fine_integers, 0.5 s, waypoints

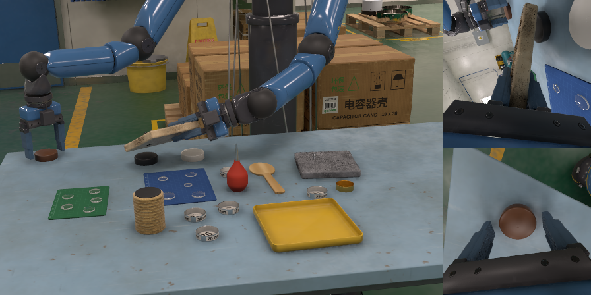R 487 -606 824, 0 0 -100, -72 69 0, 80. L 562 -248 894, 13 -95 -28, 36 31 -88, 23. Base. Camera 2040 -29 1372, -94 -7 -33, -6 100 -3
48671,-60604,82371,12272,-28902,29,8043,56194,-24798,89404,3094,22590,-16527,2311,0,0,0

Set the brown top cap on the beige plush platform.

48614,-60540,81759,12282,-28924,106,4043,56138,-24748,89520,3094,22544,-16569,0,5,7,0
